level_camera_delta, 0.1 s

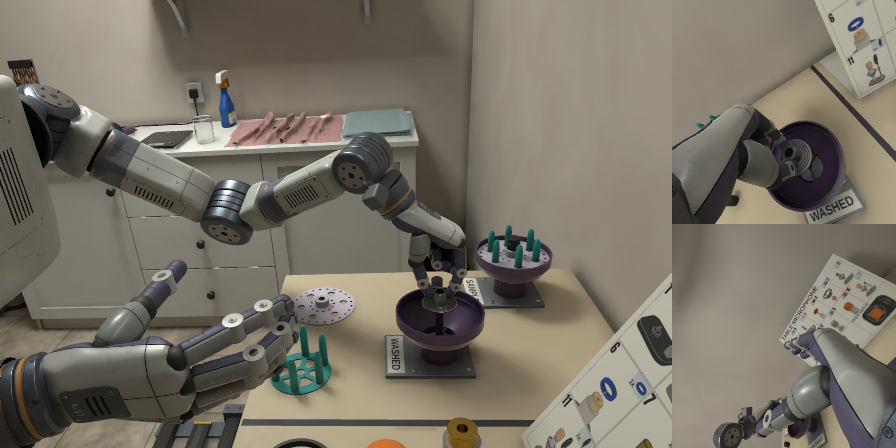R -108 220 360, 54 -15 83, 84 6 -54, 96, tips 15 -12 123, 21 106 124, 4 106 125, -13 107 122, -28 104 102. L 125 421 657, 0 99 -14, -100 1 8, 5, tips 16 -33 124, 16 -61 125, 6 -45 63, -10 -43 56, -22 -42 51. Camera 543, -3 42 91, 100 7 0

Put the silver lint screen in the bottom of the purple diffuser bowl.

R500500500 L500512500501500500495t501487496i502513495m500500500r500500500l500500500
